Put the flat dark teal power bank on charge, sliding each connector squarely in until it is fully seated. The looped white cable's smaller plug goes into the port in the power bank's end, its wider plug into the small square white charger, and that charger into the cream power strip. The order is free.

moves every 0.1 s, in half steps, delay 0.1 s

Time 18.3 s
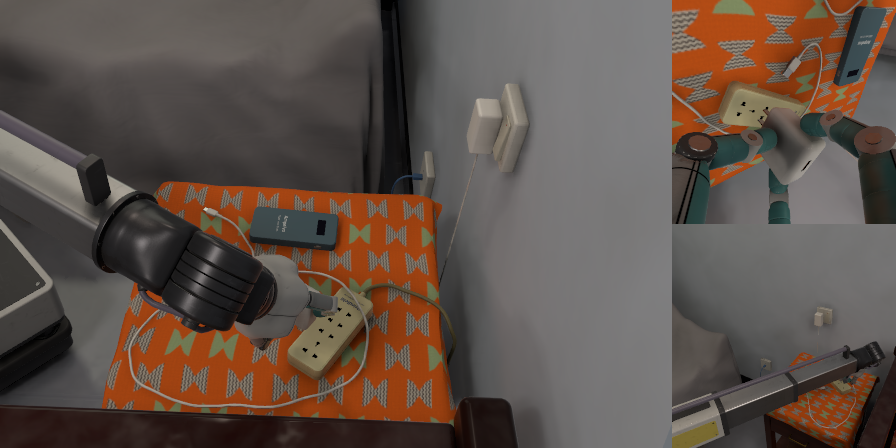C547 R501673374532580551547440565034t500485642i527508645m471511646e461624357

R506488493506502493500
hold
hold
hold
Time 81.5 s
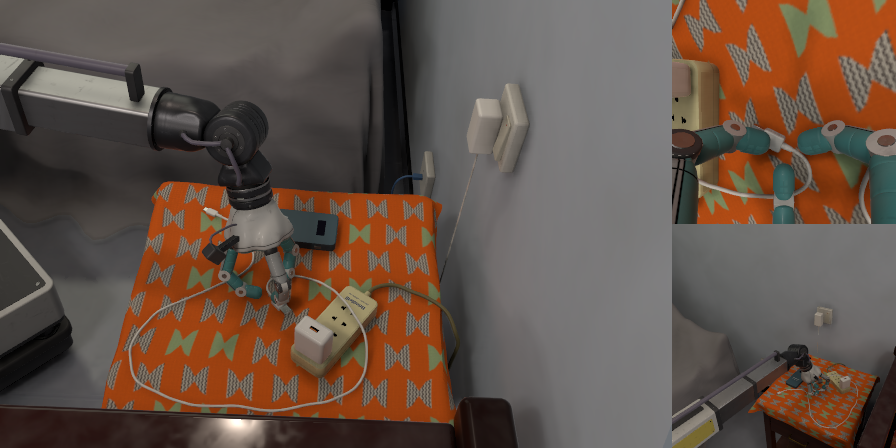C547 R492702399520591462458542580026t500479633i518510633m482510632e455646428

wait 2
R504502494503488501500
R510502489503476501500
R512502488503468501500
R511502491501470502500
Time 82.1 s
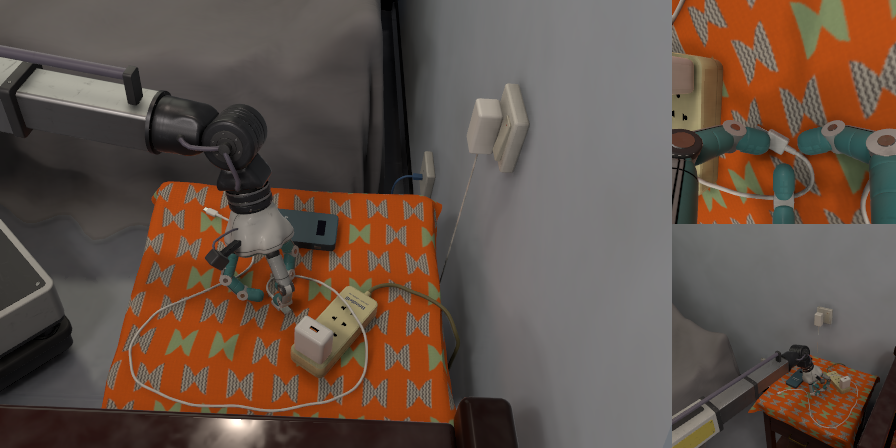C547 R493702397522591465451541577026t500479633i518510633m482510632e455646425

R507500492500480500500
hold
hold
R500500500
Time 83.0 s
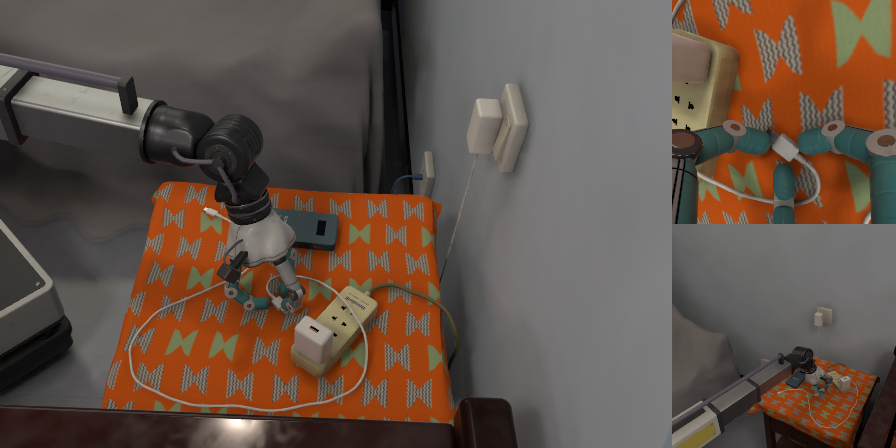C547 R495703396527591469440541569026t500479633i518510633m482510632e454647422

hold
Rt500502499
Rt500505499i497498500m503498500
Rt500506500i496498500m504498500
Ri496498500m504498500
Rt500503500i496498500m504498500
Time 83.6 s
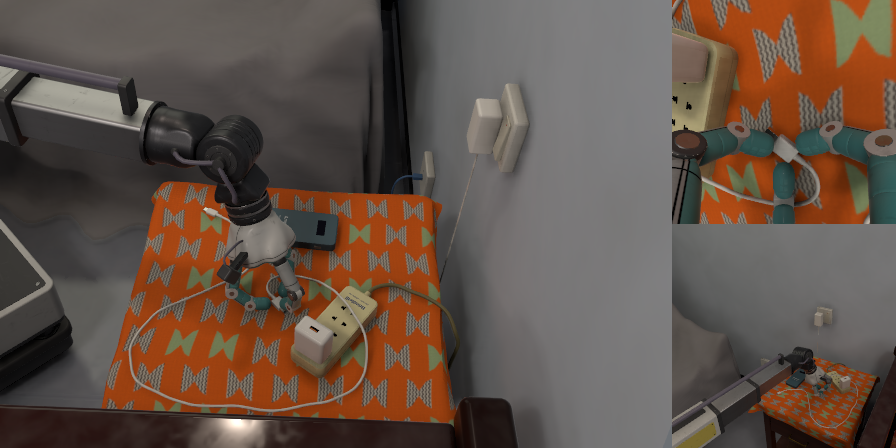C547 R495704396527591469440541569020t500483632i516509633m484509632e454647422

Rt500504500i496498500m504498500
Rt500504500i500500499m500501500
Rt500504500i500501499m500501499
Rt500504500
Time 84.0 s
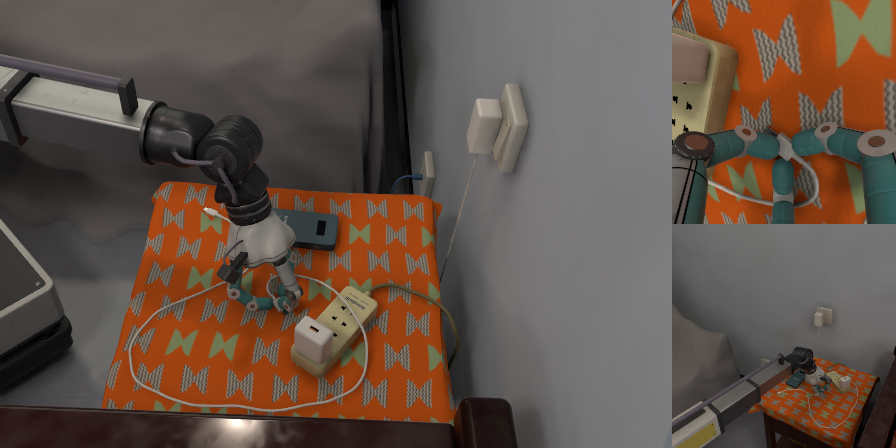C547 R495704396527591469440541569014t500488633i515507633m486507633e454647422

Rt500505500
hold
Rt500501500
Rt500501499i496498498m503498498
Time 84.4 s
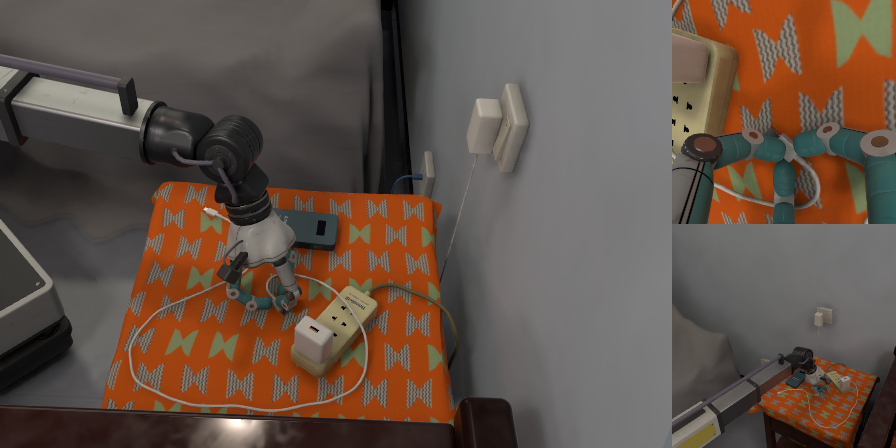C547 R495704396527591469440541569012t500493632i515509633m485509633e454647422

Rt500501498i495497497m505497497
hold
Rt500502499
Rt500501500
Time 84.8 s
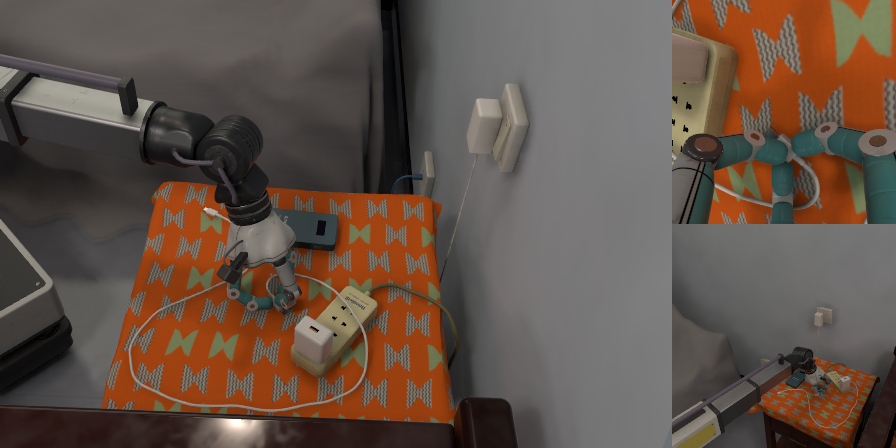C547 R495704396527591469440541569009t500494631i515507632m485507632e454647422

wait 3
Rt500501500i494498497m506498497
Rt500502498i491497495m508497495
hold
Rt500502499
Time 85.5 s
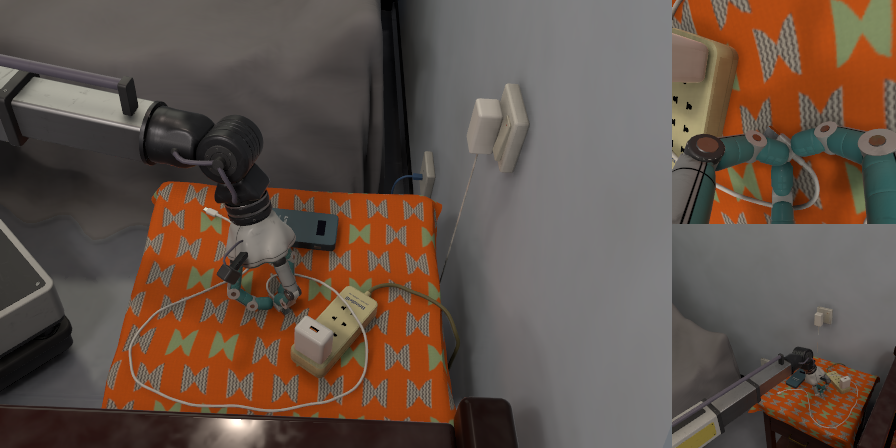C547 R495704396527591469440541569008t500496630i515506632m486506632e454647422

Rm509498495
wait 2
R500498500
R500488500e502488499
R500474500e502474499
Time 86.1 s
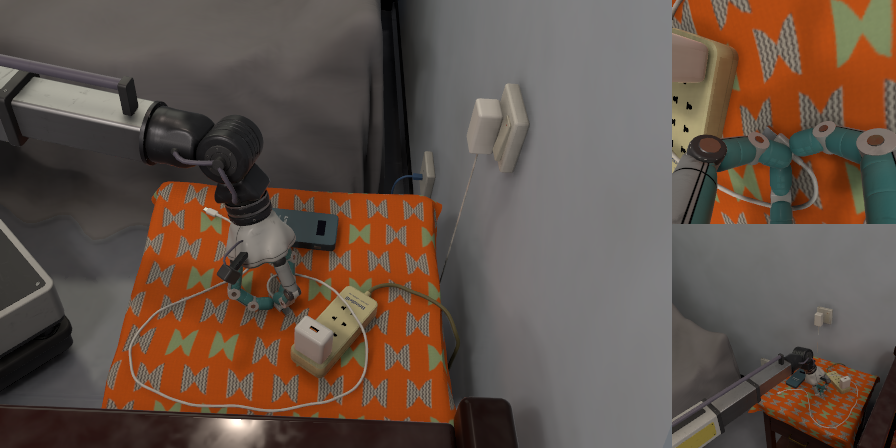C547 R495704396527591469440541569006t500498629i514505632m486505632e454647422

R500460500e500462500
R500458500e502458499
R500466500e500466500
R500484500e500484500
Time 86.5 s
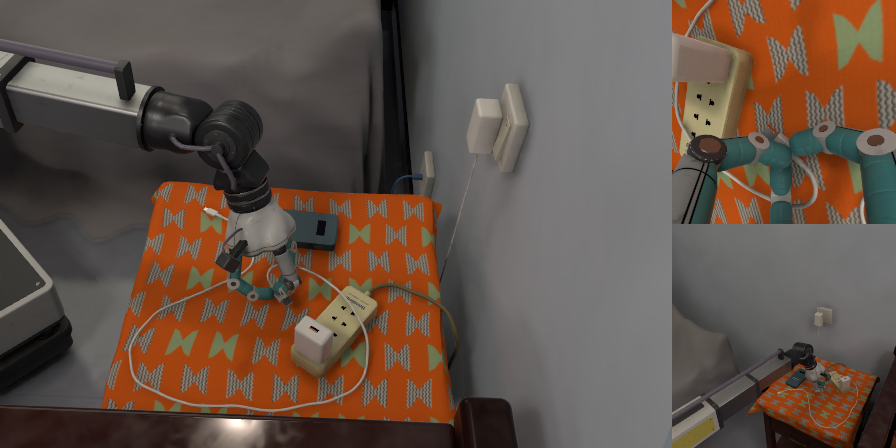C547 R495697396527591469440541569006t500498628i514505632m486505632e454640422

hold
hold
hold
hold
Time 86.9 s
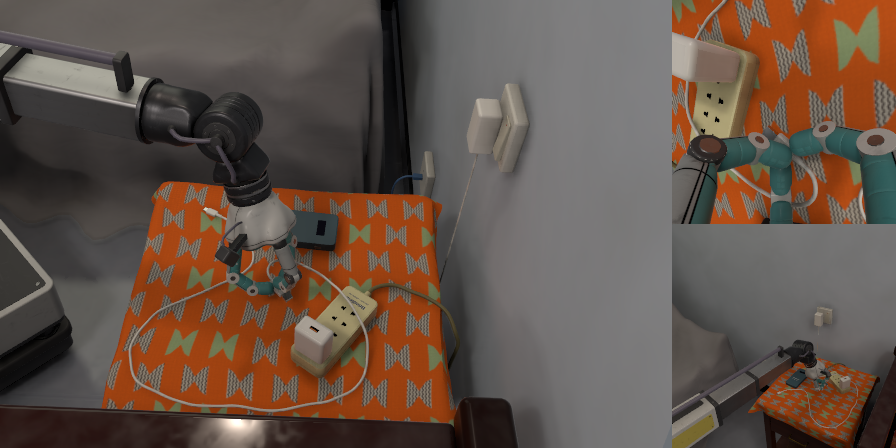C547 R495695396527591469440541569006t500498629i514505632m486505632e454638422

hold
R499500498501500502500
R500510496508498512500
R502518495515496524500
R502520495519494529500
R500516496521494528500
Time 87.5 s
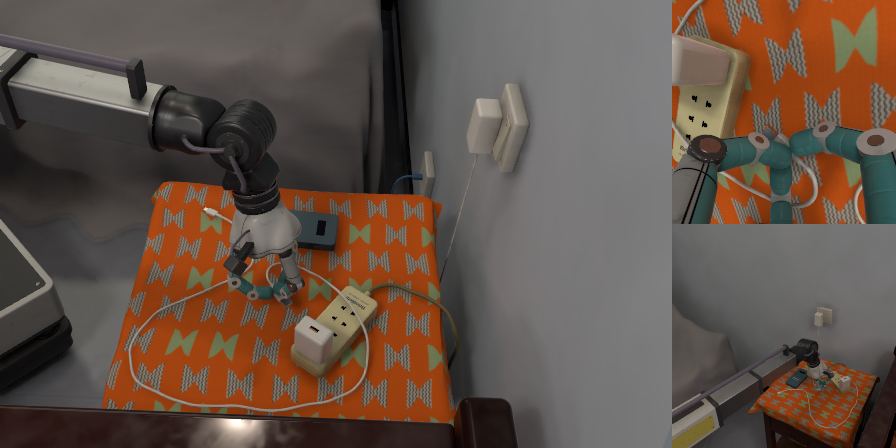C547 R495697396517596476435529570006t500498629i514505632m486505632e459638419

R500512496523492527500
R503508497523490527500
R504504498525490526500
R504500498524490524500
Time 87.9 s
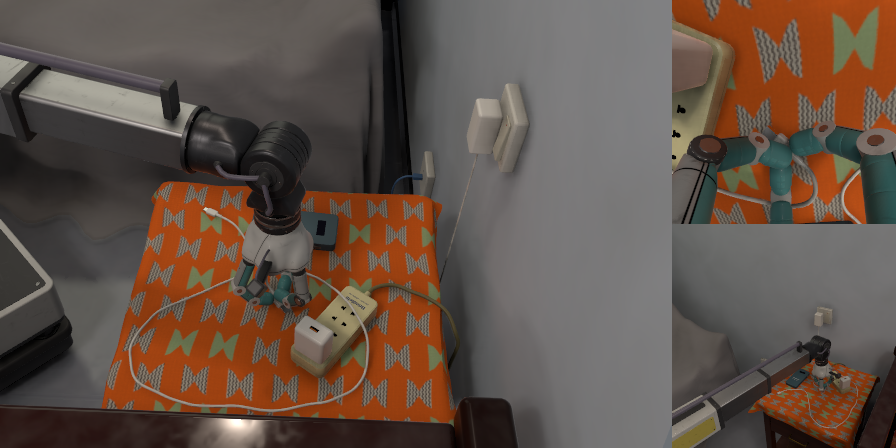C547 R495700396499600492427505568006t500498629i514505632m486505632e470638410

R501494497524488524500
R501490497526488523500i491498495
R503488497527488521500
R507488492525488517500
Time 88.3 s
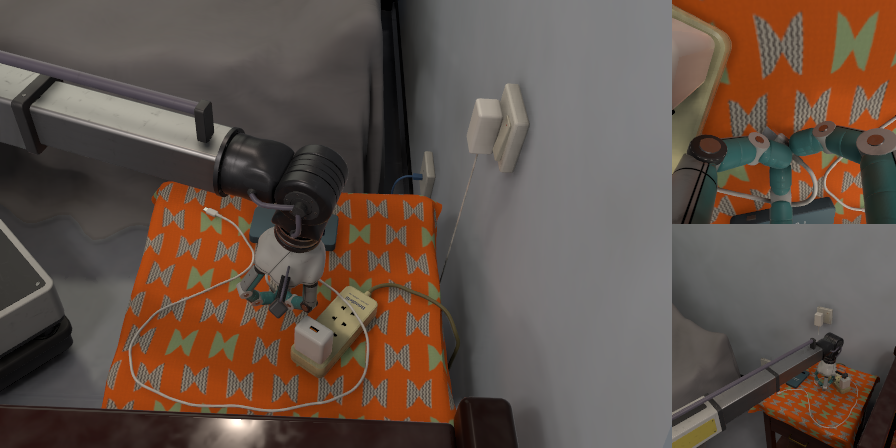C547 R495698396482598510423480560006t500498629i514505632m486505632e481638400

R518490486516492512500
R530496480
R534500478
R530500480
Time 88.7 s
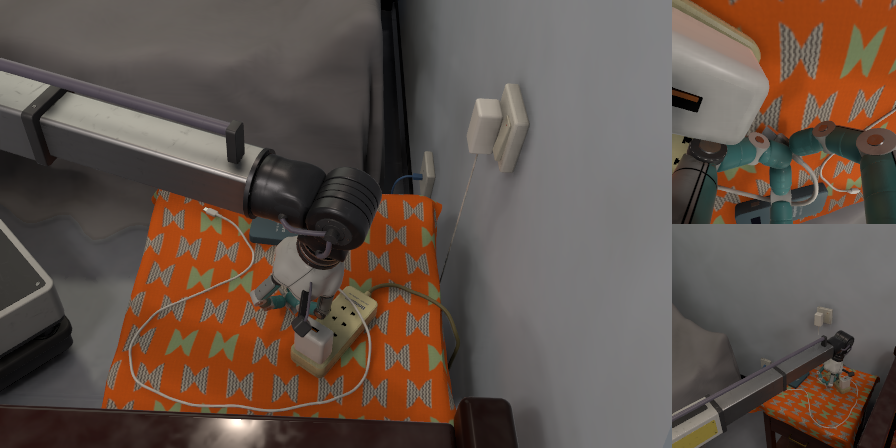C547 R499697393475595518422469554006t500498629i514505632m486505632e490638392

R523500483
R517500488
R511500491
R508500494
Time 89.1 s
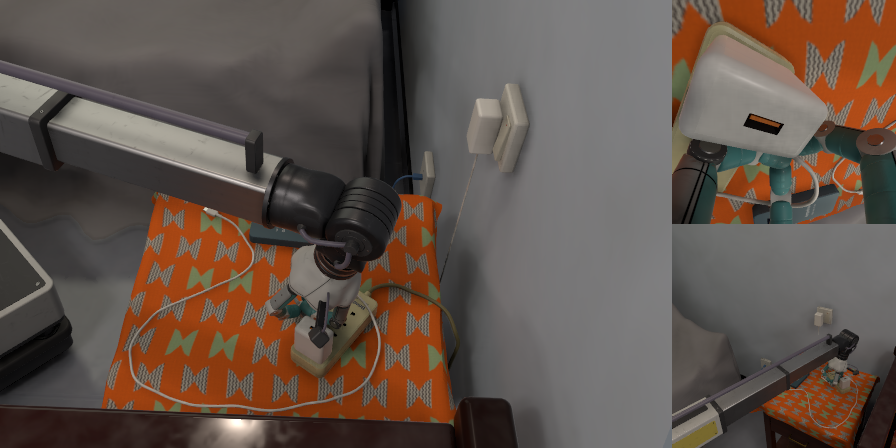C547 R504697390474595518422469554006t500498629i515505632m486505632e496638388

R508500494
R508500494
R508500494
R506500495
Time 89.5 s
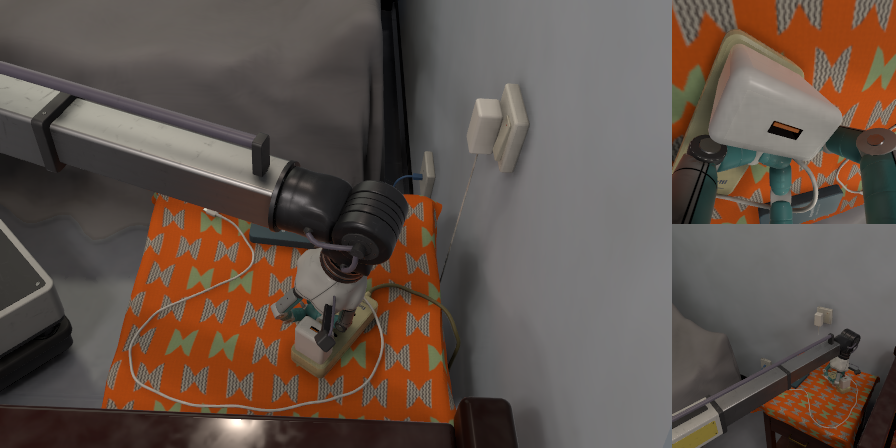C547 R505697388474595518422469554006t500498629i515505632m486505632e498638387

hold
hold
hold
hold
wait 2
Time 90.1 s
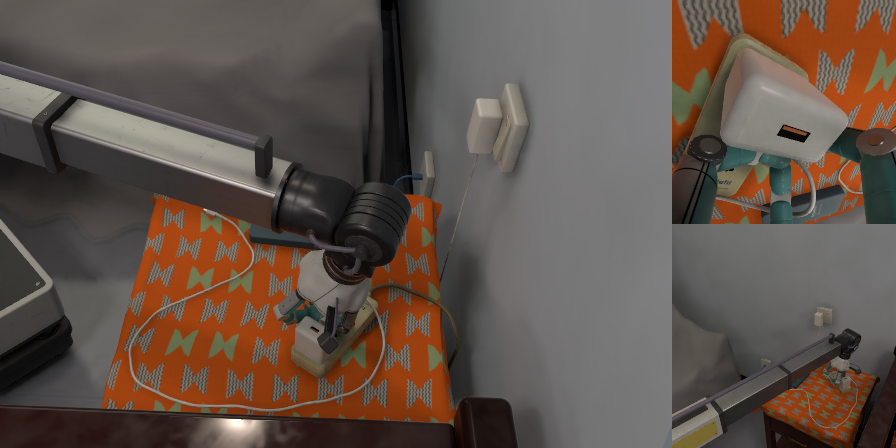C547 R506697388475595518422469554006t500498629i514505632m486505632e498638387

hold
hold
hold
hold
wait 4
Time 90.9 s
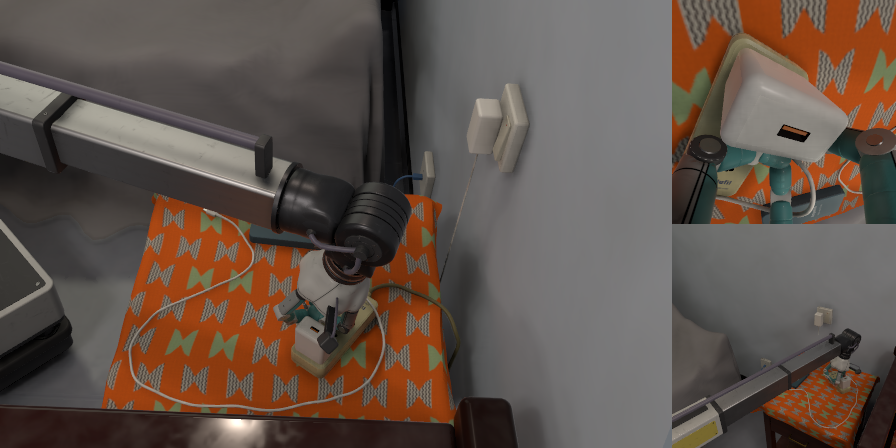C547 R506697388475595518422469554005t500498629i514505632m486505632e498638387

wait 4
R492500506
R483500512
R484498509
hold
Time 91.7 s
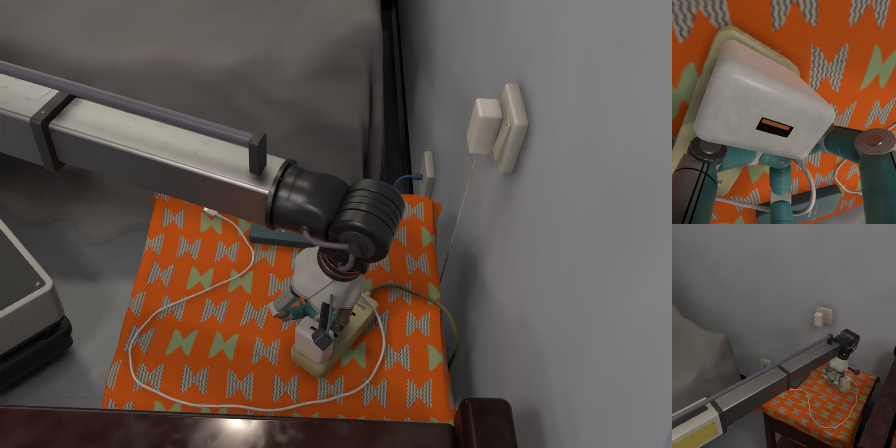C547 R504697389475595518422469554005t500498629i514505632m486505631e497638388

R500500500t500501500i491498495m509498496
hold
hold
Rt500501500m509498495
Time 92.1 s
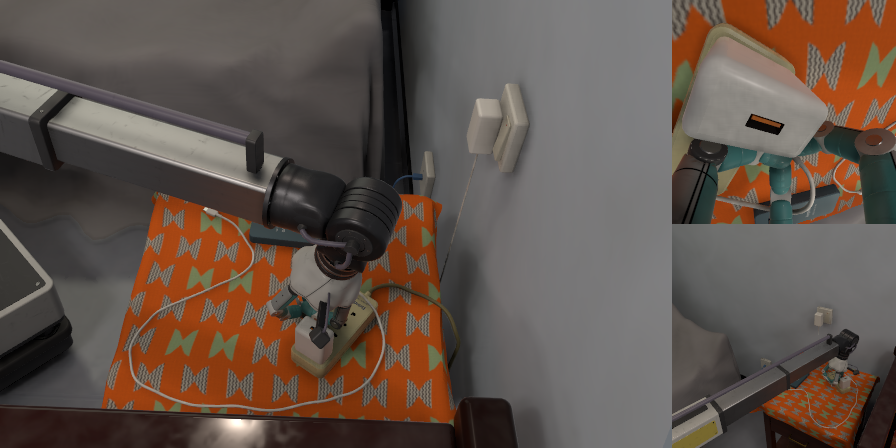C547 R504697389475595518422469554005t500498629i514505632m486504632e496638388

R500498500
R500486500e500486500
R500468500e500470500
R500452500i490498494e502458499
